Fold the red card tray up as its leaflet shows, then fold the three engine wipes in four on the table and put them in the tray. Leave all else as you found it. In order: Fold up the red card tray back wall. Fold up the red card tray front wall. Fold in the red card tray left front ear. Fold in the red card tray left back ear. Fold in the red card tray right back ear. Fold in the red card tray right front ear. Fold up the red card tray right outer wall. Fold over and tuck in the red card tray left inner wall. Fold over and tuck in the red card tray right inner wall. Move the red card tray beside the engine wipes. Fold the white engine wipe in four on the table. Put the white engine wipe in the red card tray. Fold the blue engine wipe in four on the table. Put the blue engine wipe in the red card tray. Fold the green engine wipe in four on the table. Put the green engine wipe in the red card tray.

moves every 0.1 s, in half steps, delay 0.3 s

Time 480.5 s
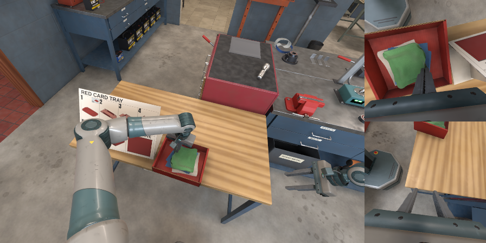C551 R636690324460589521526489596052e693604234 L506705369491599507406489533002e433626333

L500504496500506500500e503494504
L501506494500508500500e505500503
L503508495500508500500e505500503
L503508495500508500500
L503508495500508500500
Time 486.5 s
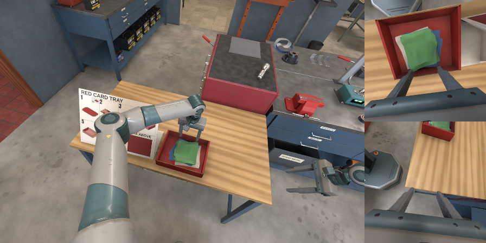C551 R636688324460589521526489596090e693603234 L524694384501600506404499528095e448621339

R498478499500500500513 L510424451498504504511
R499480497 L507426448
R499480497500500500513 L508428446500502504511
R498478499 L508428446500502504500
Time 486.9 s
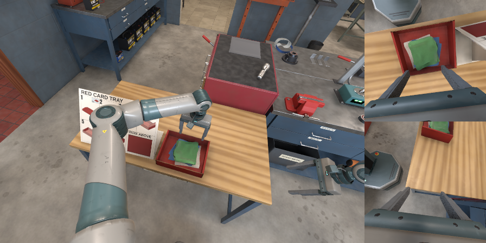C551 R636684324460589521526489596115e693602233 L526680377499600506405497530117e447614340

R496478498 L509432449
L506452463499502502500
L500474480
R498496499 L499492493
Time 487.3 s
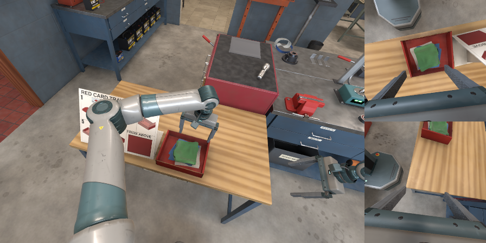C551 R636681324460589521526489596128e693600233 L527668368497600507405495531128e447608340

hold
hold
hold
hold
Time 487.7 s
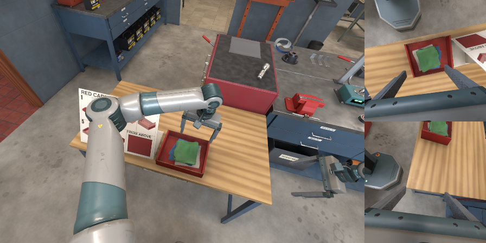C551 R636680324460589521526489596128e693600233 L528665365496600507405495531128e448607341

hold
hold
hold
hold
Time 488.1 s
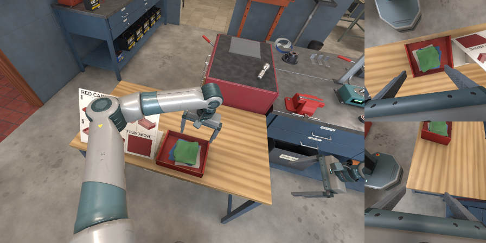C551 R636680324460589521526489596128e693600233 L528665365496600506405495531128e448607341

hold
hold
hold
hold
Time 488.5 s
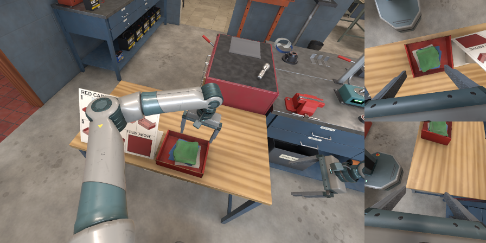C551 R636680324460589521526489596128e693600233 L528665365496600506405495531128e448607341

done
